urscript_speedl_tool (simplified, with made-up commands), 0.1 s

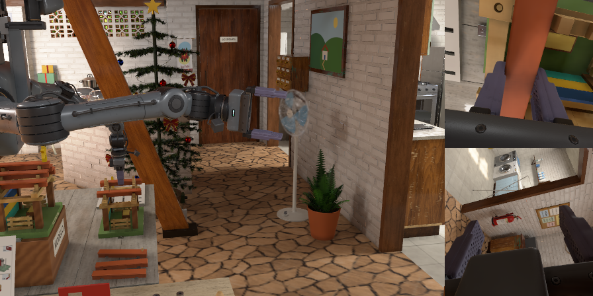R 134 194 1063, 96 10 -25, 7 -99 -13, 94. L -508 699 2101, 1 100 0, 17 0 -99, 33. Base. Camera 1692, 0 25 97, 100 1 0

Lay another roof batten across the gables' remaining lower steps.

right: speedl(in_tool([0.000, 0.000, 0.000, 0.00, 0.00, 0.00]), a=5)
right: rq_move(0)
left: speedl(in_tool([0.000, 0.000, 0.000, 0.00, 0.00, 0.00]), a=5)
left: rq_move(130)
set_base([0.000, 0.000, 0.00])
